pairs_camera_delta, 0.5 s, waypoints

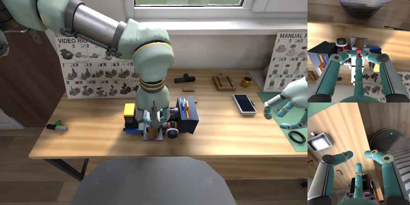R 401 50 455, 0 66 75, -76 49 -43, 33, tips 0 -25 147, 22 12 147, -21 12 146. L -3 54 462, 1 65 76, -82 44 -37, 10, tips 0 14 147, 12 -7 147, -11 -6 146. Base. Head -1 49. Camera 567, 0 -66 -76

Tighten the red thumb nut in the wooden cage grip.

R: position x=+0 y=+0 z=+0 rotation rx=+0.0 ry=+0.0 rz=+0.0 grip=-1 thumb thumb_x=+0 thumb_y=+0 thumb_z=+0 index index_x=+0 index_y=+0 index_z=+0 middle middle_x=+0 middle_y=+0 middle_z=+0 | L: position x=-1 y=-2 z=-2 rotation rx=-0.6 ry=-7.2 rz=-8.2 grip=+1 thumb thumb_x=+0 thumb_y=+0 thumb_z=+0 index index_x=-4 index_y=+4 index_z=-3 middle middle_x=-5 middle_y=-4 middle_z=+3 | base forward=+0 left=+0 turn_left=+0.0
